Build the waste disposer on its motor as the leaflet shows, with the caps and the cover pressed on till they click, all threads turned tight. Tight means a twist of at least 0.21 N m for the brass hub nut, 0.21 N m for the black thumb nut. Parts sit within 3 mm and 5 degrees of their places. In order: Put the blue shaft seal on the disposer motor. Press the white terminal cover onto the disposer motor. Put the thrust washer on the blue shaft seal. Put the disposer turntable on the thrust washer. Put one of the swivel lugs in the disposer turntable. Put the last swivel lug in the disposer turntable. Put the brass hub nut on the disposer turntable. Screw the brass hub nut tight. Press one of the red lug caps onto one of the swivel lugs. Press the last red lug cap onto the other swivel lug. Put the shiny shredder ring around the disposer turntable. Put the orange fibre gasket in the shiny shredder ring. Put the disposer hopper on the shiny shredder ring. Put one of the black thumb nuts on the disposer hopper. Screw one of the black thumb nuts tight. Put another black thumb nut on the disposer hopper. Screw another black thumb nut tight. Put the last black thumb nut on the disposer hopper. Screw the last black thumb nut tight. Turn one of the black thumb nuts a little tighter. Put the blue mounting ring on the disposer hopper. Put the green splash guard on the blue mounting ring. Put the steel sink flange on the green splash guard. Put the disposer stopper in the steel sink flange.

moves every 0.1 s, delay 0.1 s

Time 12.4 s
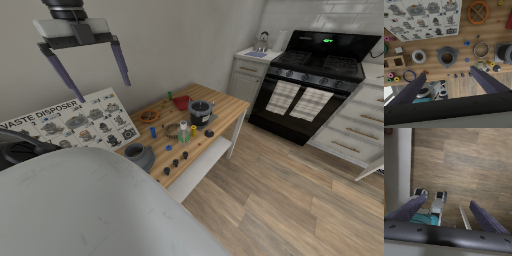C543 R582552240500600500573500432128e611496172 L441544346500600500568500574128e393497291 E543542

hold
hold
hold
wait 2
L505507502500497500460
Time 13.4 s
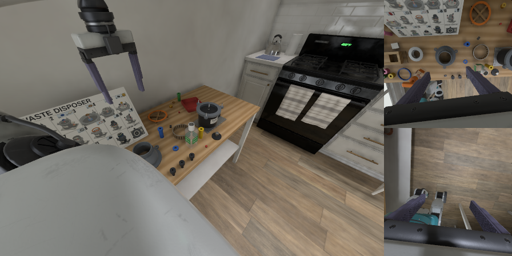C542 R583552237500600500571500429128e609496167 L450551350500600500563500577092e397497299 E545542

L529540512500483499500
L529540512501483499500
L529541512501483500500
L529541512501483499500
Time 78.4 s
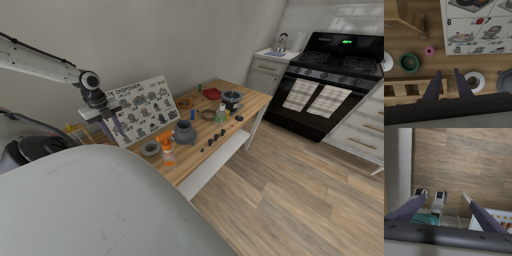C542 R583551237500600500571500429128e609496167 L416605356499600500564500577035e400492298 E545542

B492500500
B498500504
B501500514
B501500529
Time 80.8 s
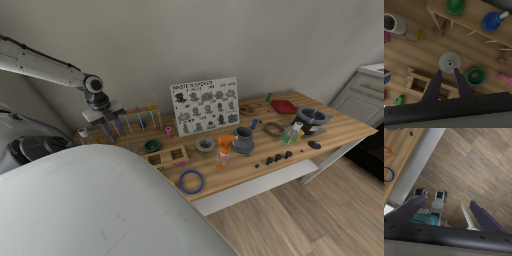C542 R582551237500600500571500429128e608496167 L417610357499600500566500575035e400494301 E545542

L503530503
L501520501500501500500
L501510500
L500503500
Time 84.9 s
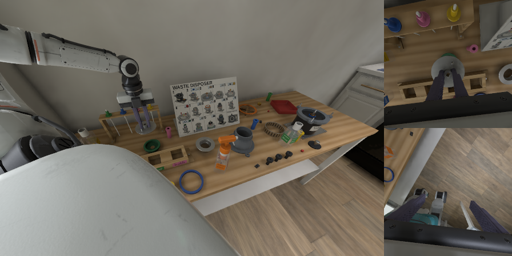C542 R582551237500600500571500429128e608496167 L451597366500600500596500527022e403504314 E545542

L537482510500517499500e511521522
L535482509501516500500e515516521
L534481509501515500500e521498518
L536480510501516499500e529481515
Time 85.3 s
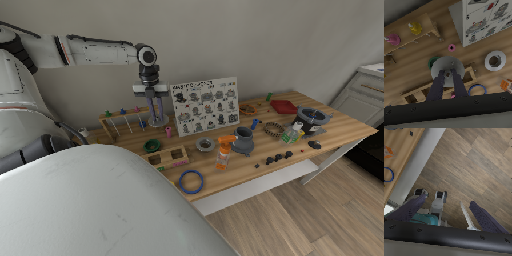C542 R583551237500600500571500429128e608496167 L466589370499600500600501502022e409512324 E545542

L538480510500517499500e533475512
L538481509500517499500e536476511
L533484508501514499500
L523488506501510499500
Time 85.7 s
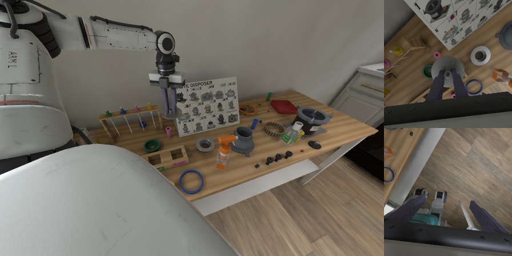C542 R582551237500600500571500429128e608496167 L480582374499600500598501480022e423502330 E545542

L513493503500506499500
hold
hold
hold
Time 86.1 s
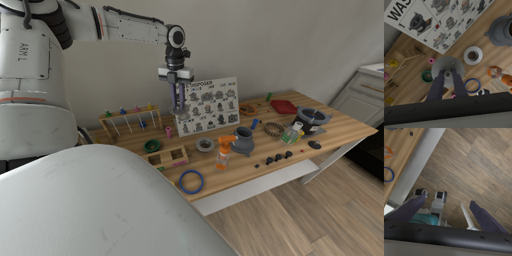C542 R582551237500600500571500429128e608496167 L489578376500600500594500466022e429499332 E545542

hold
B500500499
B500500491
L500498500 B500500477
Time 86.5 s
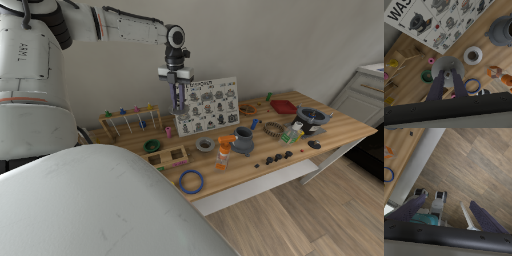C542 R582551237500600500571500429128e608496167 L489578376500600500594500467022e429499332 E545542

L501498500 B500500462
R501500499 L502498500 B500500449
B500500440
R500500499 L501499499 B500500434
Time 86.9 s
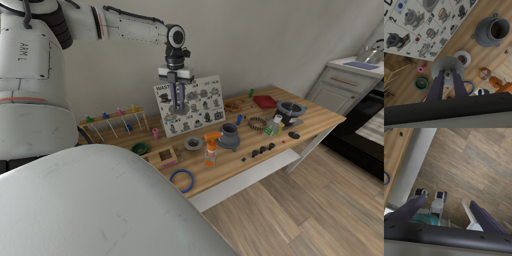C542 R583551236500600500571500429128e610496170 L489578376500600500594500467022e427499330 E545542

B500500431
R500500499 B500500431
L500499500 B500500435
B500500443
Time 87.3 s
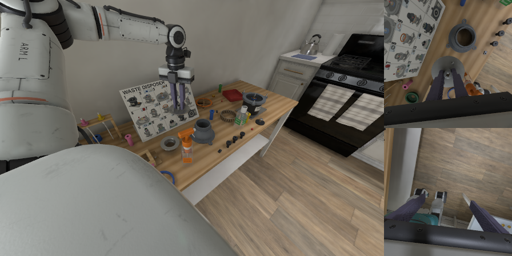C542 R583551236500600500571500429128e610496170 L489578376500600500594500467022e427499330 E545542

B500500454
B500500467
L499499500 B500500482
R499500501 L498499500 B501500495
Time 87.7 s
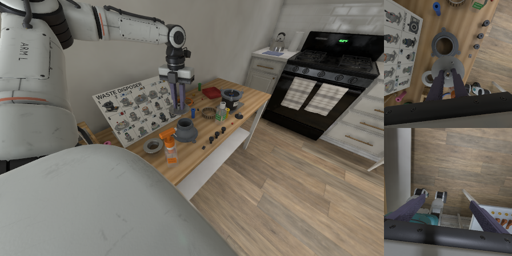C542 R582551236500600500571500429128e609496168 L489578376500600500594500467022e429499332 E545542

B507500501
R500500501 B515500501
B523500500
B531500500
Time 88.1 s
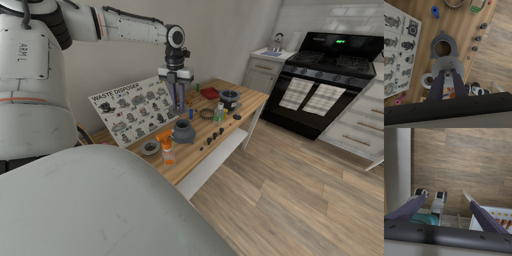C542 R582551237500600500571500429128e608496166 L489578376500600500594500467022e428500331 E545542

B538500500
B545500500
B551500500
B556500501
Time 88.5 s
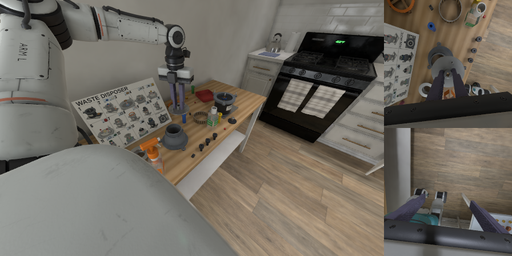C542 R583551237500600500571500429128e607496165 L489578376500600500594500467022e427499330 E545542

B560500501
B564500501
B566500500
B568500500
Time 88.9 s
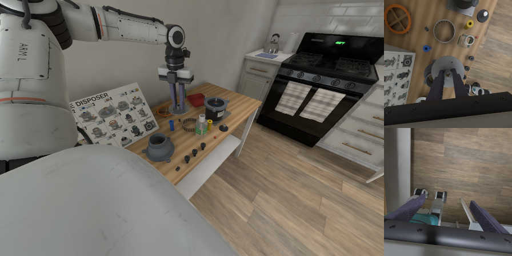C542 R582551237500600500571500429128e606496165 L489578376500600500594500467022e427499329 E545542

B569500501
B569500501
B568500501
B566500500
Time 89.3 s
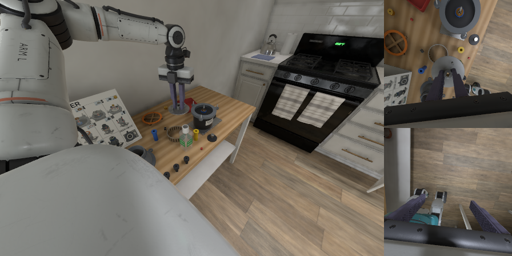C542 R582551237500600500571500429128e606496164 L489578376500600500594500467022e427499329 E545542

B562500500
B558500501
B554500501
B548500500
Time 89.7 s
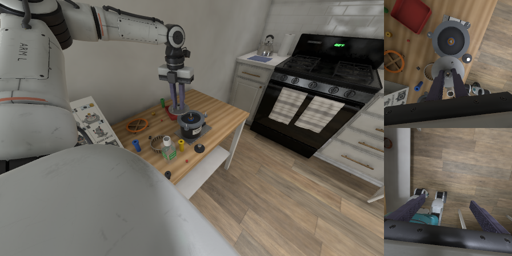C542 R582551237500600500571500429128e606496165 L489578376500600500594500467022e427499330 E545542

B542500500
B535500501
B528500501
B520500500
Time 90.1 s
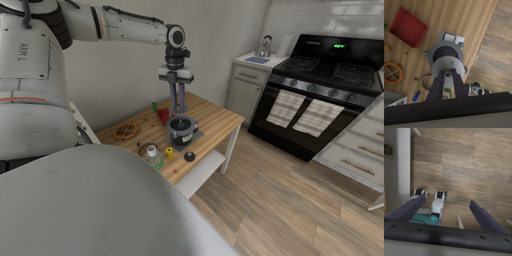C542 R582551237500600500571500429128e607496166 L489578376500600500594500467022e428499331 E545542

B512500500
hold
hold
hold
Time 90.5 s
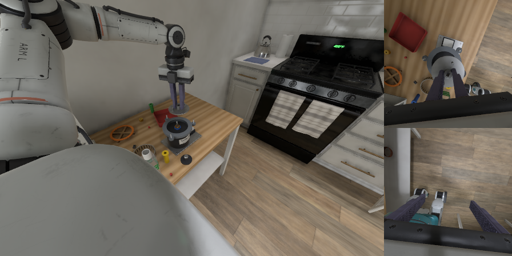C542 R582551237500600500571500429128e608496167 L489578376500600500594500467022e429499332 E545542

hold
hold
L498505501
L495513502
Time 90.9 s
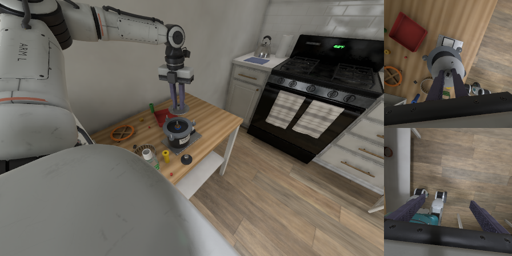C542 R582551237500600500571500429128e608496167 L489578376500600500594500467022e429499332 E545542

L493523503499501500500
L492529504
L494528503500501500500
L497522501
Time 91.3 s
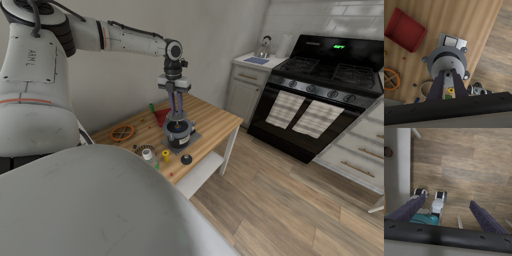C542 R582551237500600500571500429128e608496167 L486590378500600499594500466022e428503333 E545542

L499514500
L500508500
hold
hold
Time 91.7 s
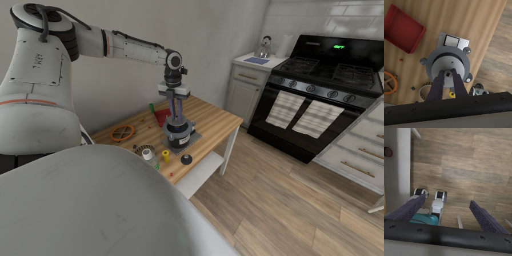C542 R582551237500600500571500429128e608496167 L485596378500600499594500465022e428506335 E545542

hold
hold
L500499500500500501500
L500500500
L500501499
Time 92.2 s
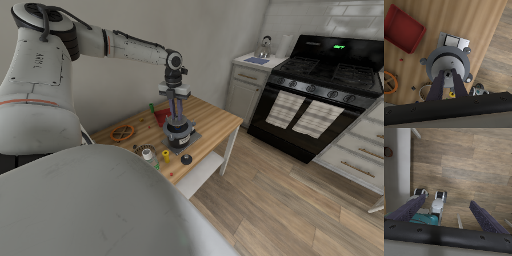C542 R582551237500600500571500429128e609496167 L486596378499600499594501465022e429506335 E545542

L499503499499500500500
L499506500
L500507500
L500507500
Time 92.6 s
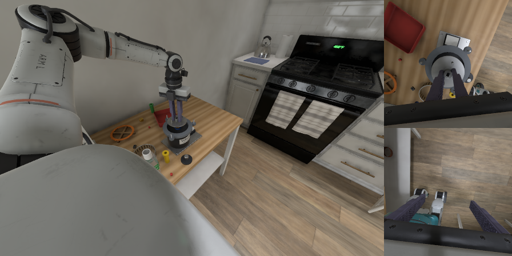C542 R582551237500600500571500429128e609496167 L485598378499600498594500465022e430506335 E545542

L500507500
L500507500
L500505500
L500503500
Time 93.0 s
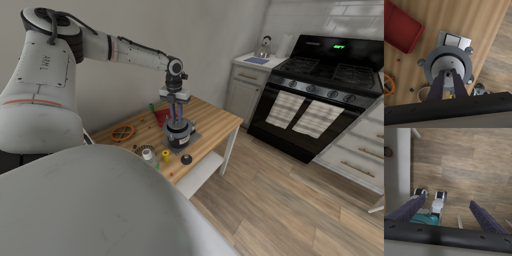C542 R582551237500600500571500429128e608496167 L485601378499600498594500465022e430507336 E545542

hold
L500500500
L500500500
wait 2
L500502500
L500505500
L500509500
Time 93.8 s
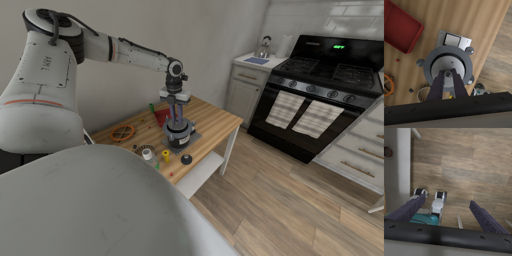C542 R582551237500600500571500429128e609496167 L485602378499600498594500465022e430508336 E545542

L500513500
L500515500
L499515500499501500500
hold
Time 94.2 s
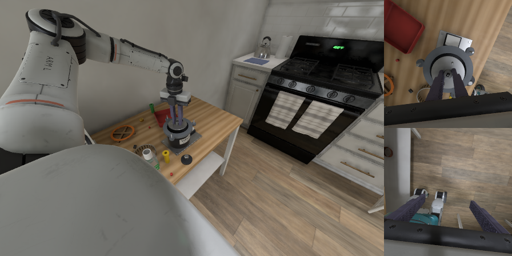C542 R582552237500600500571500429128e609496168 L486603378499600499594501467023e431508337 E545542

hold
L500510500
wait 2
L500509500500501499500
L500508500501500499500
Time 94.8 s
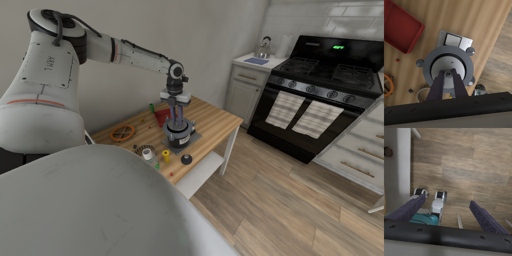C542 R582552237500600500571500429128e609496168 L485604378498600499594502466022e432508337 E545542

L500505500501498498500
L500501500502497498500
L501498500502496498500
L501496500502497498500
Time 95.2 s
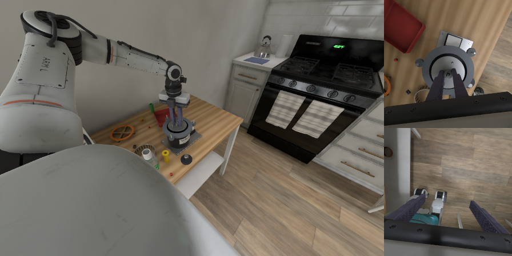C542 R582551237500600500571500429128e608496167 L485605377500600502595500470022e429508336 E545542

L500500500
L500504500
L500505500
L500503500
